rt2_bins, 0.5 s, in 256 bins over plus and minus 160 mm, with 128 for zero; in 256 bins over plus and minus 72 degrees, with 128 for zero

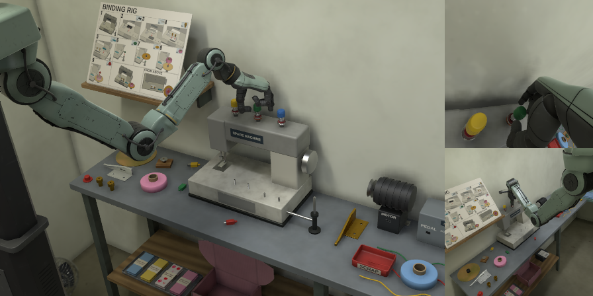R 729 -310 322, 7 -7 -100, 66 -74 10, 30, tips 22 27 128, 20 101 150, 8 52 89, -13 49 78. Base. Camera -792 -1057 1205, 74 44 -52, 46 -88 -9

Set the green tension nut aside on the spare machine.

0 128 127 127 131 131 128 194 129 130 128 129 119 114 128 128 128 128 128 128 128 128 128
